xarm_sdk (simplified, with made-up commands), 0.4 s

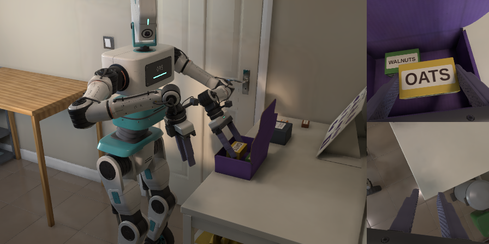R 484 -322 1022, 14 20 -97, 87 -49 2, 35. L 525 27 921, 59 3 -81, 6 -100 0, 98. Base. Camera 1112 -1402 1694, -47 79 -39, 86 52 0
right.set_servo_cartesian([483.8, -322.1, 1021.6, 178.7, -14.3, 61.2])
right.set_gripper_position(232)
left.set_servo_cartesian([525.2, 26.7, 920.9, 179.7, -36.1, 3.8])
left.set_gripper_position(650)
base.move(0.0, 0.0, 0.0)

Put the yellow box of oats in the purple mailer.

right.set_servo_cartesian([483.6, -322.2, 1021.6, 178.7, -14.3, 61.3])
left.set_servo_cartesian([525.3, 26.0, 867.7, 179.7, -36.0, 3.8])
left.set_gripper_position(723)
